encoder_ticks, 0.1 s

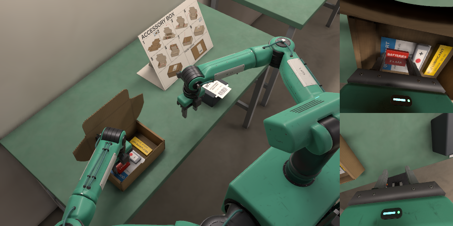R joints 88 33 -90 106 -93 89 -107, 551 -100 964, 1 0 -100, 0 -100 0, 50. L joints 78 49 -89 103 80 -83 63, 577 251 876, 0 0 -100, 16 -99 0, 59. Torso joints 632. Base. Camera -2 477 2017, 46 -39 -80, -65 -76 0
3048,2418,1024,3250,992,3063,834,50,2932,2604,1032,3217,2957,1103,2770,59,632,0,0,2048

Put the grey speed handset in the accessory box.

3048,2418,1024,3250,992,3063,834,50,2932,2603,1032,3215,2958,1103,2768,71,632,0,0,2048
